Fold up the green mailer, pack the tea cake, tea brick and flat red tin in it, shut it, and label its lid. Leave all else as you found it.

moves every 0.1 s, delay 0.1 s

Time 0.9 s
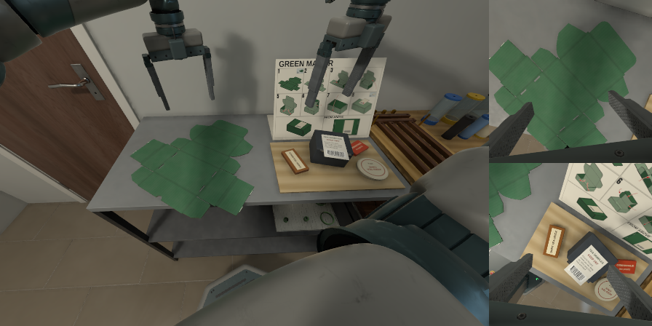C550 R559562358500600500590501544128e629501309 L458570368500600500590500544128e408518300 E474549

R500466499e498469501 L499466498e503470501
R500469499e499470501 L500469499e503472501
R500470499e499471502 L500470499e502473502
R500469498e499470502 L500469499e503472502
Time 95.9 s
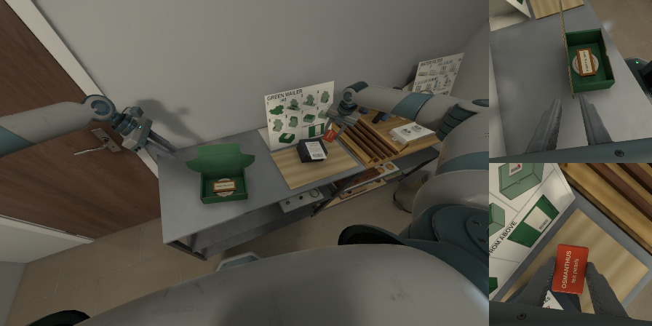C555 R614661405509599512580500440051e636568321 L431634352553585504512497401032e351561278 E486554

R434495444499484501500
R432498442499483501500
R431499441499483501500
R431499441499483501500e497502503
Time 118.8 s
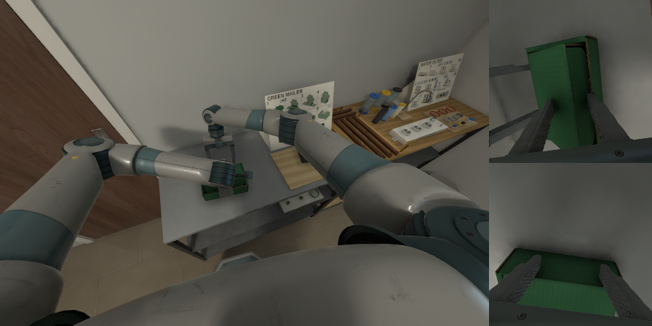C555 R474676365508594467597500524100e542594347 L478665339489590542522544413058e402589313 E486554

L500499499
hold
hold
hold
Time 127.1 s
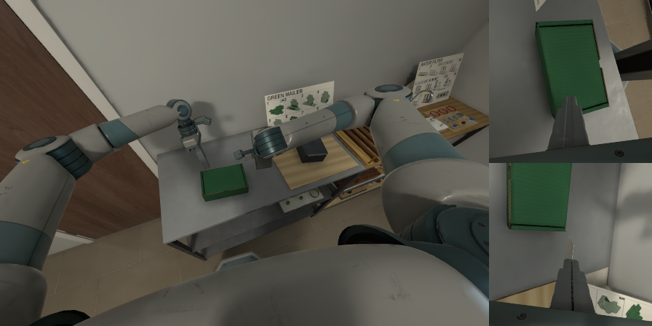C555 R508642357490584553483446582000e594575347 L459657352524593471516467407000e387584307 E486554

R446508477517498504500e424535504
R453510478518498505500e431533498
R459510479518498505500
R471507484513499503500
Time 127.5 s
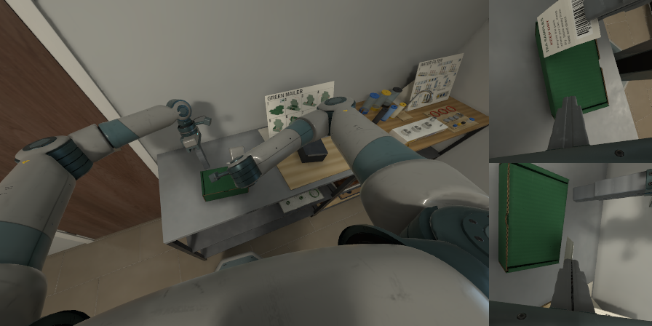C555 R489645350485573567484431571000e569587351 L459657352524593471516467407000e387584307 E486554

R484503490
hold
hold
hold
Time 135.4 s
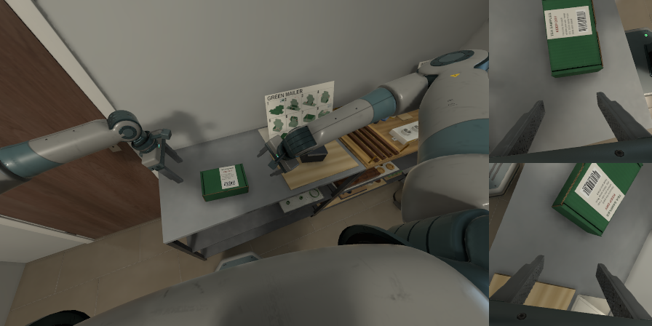C555 R524652352475591532444459572089e616552339 L434647341525597506523500403090e355576278 E486554

hold
L500500499
hold
hold
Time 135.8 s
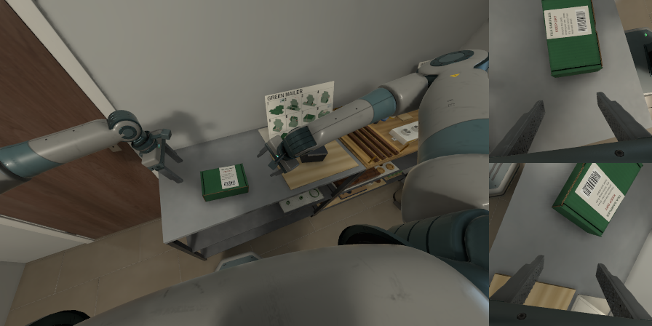C555 R524652352475591532444459572089e616552339 L434647341525597506523500403090e355576279 E486554

hold
hold
hold
hold
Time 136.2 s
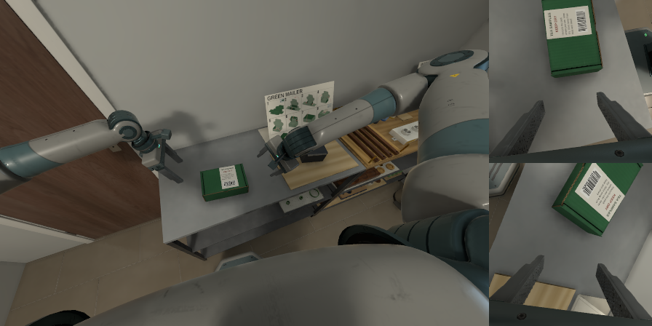C555 R524652352475591532444459572089e616552339 L434647341525597506523500403090e355576279 E486554

hold
hold
hold
hold
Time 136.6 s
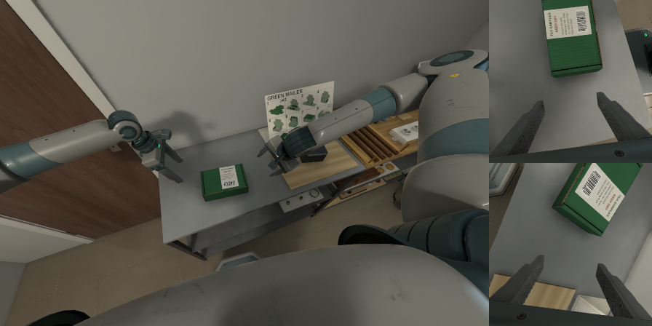C555 R524652352475591532444459572089e616552339 L434647341525597506523500403090e355576279 E486554

done
